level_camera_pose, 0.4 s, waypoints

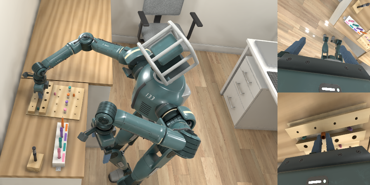R -317 1376 1169, 0 100 0, 0 0 100, 14. L 39 978 612, 0 100 0, -42 0 91, 110. Base. Camera 1428, 14 72 68, 98 -19 0
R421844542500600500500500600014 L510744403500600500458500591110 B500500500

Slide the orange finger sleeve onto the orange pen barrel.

R427829534500600500498500600000
